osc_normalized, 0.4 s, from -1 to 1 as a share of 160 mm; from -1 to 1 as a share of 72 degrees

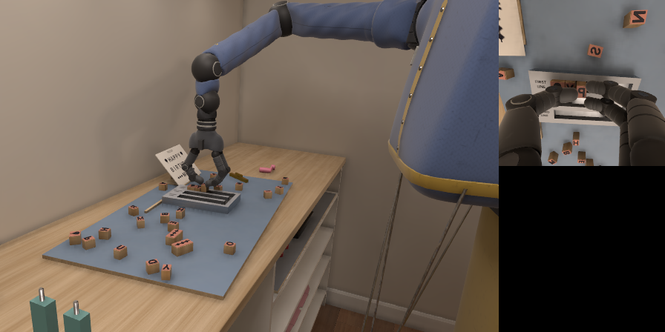R 690 -224 58, 0 1 -100, -100 6 0, 10, tips 0 -18 159, 15 15 160, -15 15 161. Base. Camera 328 868 455, 19 -94 -28, -98 -21 5

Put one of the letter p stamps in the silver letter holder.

[0.016, 0.000, -0.050, 0.000, 0.000, 0.000, 1.00, 0.000, -0.001, 0.008, 0.000, 0.000, 0.000, 0.000, 0.000, 0.000, 0.000, 0.000, 0.000]
